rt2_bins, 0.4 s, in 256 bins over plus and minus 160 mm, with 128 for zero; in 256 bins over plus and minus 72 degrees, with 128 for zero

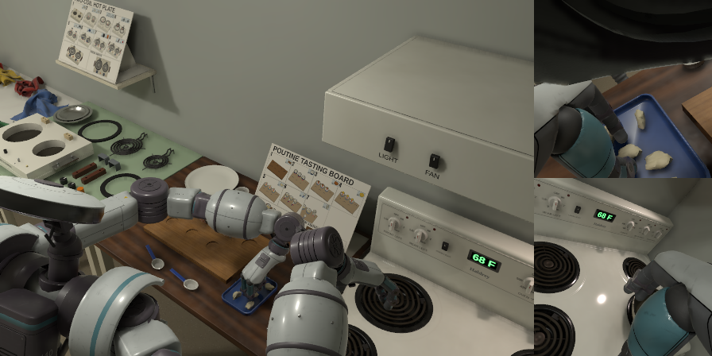R 341 -639 327, -1 0 -100, 63 -78 0, 119, tips 21 -14 152, 30 130 154, 6 130 155. L 522 -283 31, 6 11 -99, 95 -30 3, 11, tips 21 -36 153, 23 -80 155, 9 -54 93. Camera -456 -780 1248, 74 34 -58, 41 -91 -1

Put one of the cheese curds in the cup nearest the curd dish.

0 128 128 128 128 128 128 0 128 128 128 128 128 128 128 128 128 128 128 123 128 128 128 232 128 128 128 128 128 128 128 128 128
